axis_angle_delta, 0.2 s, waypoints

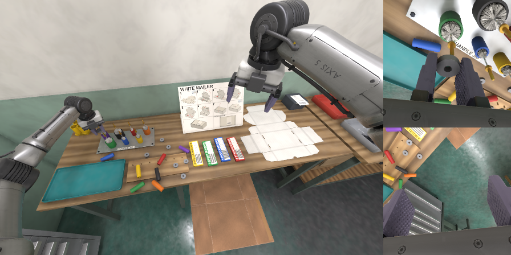R 582 19 491, 0 0 -100, 0 -100 0, 94. L 446 676 168, -1 -1 -100, 86 -50 0, 26. Camera 230 33 740, 59 27 -76, 42 -91 0

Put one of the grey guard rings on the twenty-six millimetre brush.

right position: 0.0 0.0 0.0
left position: 2.1 4.4 0.5; rotation: 0.19 -0.07 -0.98 3.6; gripper: 1.7
